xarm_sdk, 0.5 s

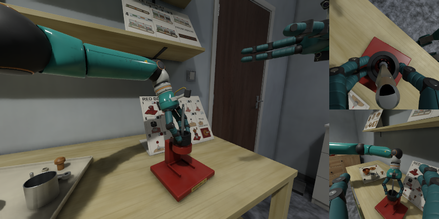R 488 -193 385, 11 99 -7, 99 -10 6, 126, tips 0 -75 146, 12 74 147, -12 74 147. L 555 -15 145, -15 -39 -91, -94 35 0, 50, tips 0 33 145, 12 -34 146, -12 -35 146. Base. Camera 200 9 276, 99 9 -14, 9 -100 0
right.set_servo_cartesian([488.3, -193.4, 385.4, 142.7, -84.7, 121.4])
right.set_gripper_position(850)
right.move_thumb(0.0, -74.9, 145.6)
right.move_index(11.5, 73.6, 146.7)
right.move_middle(-11.5, 73.6, 146.7)
left.set_servo_cartesian([555.5, -15.0, 144.8, 179.8, -24.9, -110.3])
left.set_gripper_position(338)
left.move_thumb(0.0, 32.9, 145.2)
left.move_index(11.5, -33.7, 146.4)
left.move_middle(-11.5, -34.8, 146.2)
base.move(0.0, 0.0, 0.0)

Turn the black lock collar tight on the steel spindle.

right.set_servo_cartesian([488.6, -193.3, 385.3, 142.7, -84.7, 121.3])
left.set_servo_cartesian([556.1, -14.7, 143.7, 179.8, -24.5, -110.9])
left.set_gripper_position(381)
left.move_thumb(0.0, 37.0, 145.4)
left.move_index(11.5, -37.6, 146.5)
left.move_middle(-11.5, -38.8, 146.3)
